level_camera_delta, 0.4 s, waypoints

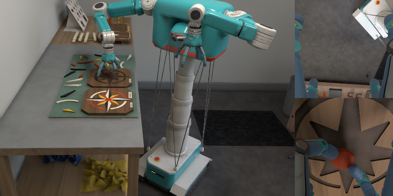R -193 742 1587, 1 100 0, 77 -1 -64, 25, tips 0 -19 111, 85 0 117, 0 19 111, -85 0 117. L 225 500 1238, 0 100 0, -82 0 57, 126, tips 0 73 123, 73 0 123, 0 -73 123, -73 0 123. Base. Camera 793, 3 50 87, 100 -5 0

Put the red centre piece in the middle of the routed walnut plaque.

R509513491500501500485t500502498i500500500m500497498r500500500 L500500500 B500500500
